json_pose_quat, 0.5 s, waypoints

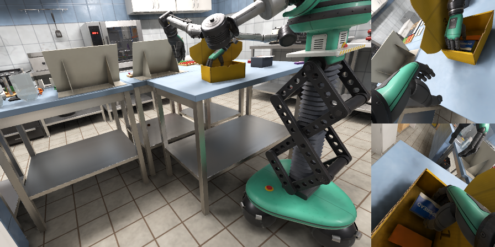R 506 136 907, 0 -1 -100, 31 95 -1, 53, tips 16 10 124, 21 78 125, 4 78 125, -12 77 122, -28 74 110. L 541 366 1014, 0 0 -100, -62 78 -1, 56, tips 15 -11 125, 21 -82 125, 4 -82 125, -13 -83 122, -28 -85 109. Base. Camera -406 992 1117, 77 -50 -40, -58 -81 -9
{"right": {"position": [0.506, 0.136, 0.907], "rotation": [0.002, 0.156, 0.988, -0.006], "gripper": 0.053, "thumb": [0.016, 0.010, 0.124], "index": [0.021, 0.078, 0.125], "middle": [0.004, 0.078, 0.125], "ring": [-0.012, 0.077, 0.122], "little": [-0.028, 0.074, 0.110]}, "left": {"position": [0.541, 0.366, 1.014], "rotation": [0.001, -0.330, 0.944, -0.002], "gripper": 0.056, "thumb": [0.015, -0.011, 0.125], "index": [0.021, -0.082, 0.125], "middle": [0.004, -0.082, 0.125], "ring": [-0.013, -0.083, 0.122], "little": [-0.028, -0.085, 0.109]}, "base": [0.000, 0.000, 0.000]}

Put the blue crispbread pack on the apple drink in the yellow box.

{"right": {"position": [0.507, 0.134, 0.901], "rotation": [0.005, 0.158, 0.987, -0.002], "gripper": 0.039, "thumb": [0.016, 0.013, 0.124], "index": [0.021, 0.076, 0.125], "middle": [0.004, 0.077, 0.125], "ring": [-0.012, 0.076, 0.122], "little": [-0.027, 0.074, 0.110]}, "left": {"middle": [0.004, -0.083, 0.125]}}
